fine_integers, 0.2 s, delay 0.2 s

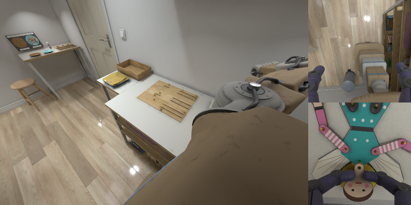R -60 -747 48, 0 0 -100, 100 9 0, 11, tips 0 -15 130, 0 13 131. L 385 142 409, 0 0 -100, 0 -100 0, 126, tips 0 75 146, 0 -74 147. Base. Head -50 45. Camera 70 -66 584, 45 -54 -71, -77 -64 0
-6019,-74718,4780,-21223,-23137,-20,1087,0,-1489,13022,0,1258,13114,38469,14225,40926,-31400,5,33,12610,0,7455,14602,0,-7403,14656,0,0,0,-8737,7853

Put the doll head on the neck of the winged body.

-5891,-74681,3688,-21222,-23135,-19,0,0,-541,12462,0,-290,12167,38390,14233,40962,-31400,1,32,12610,0,7455,14602,0,-7403,14656,-6,-3,0,-8709,7849
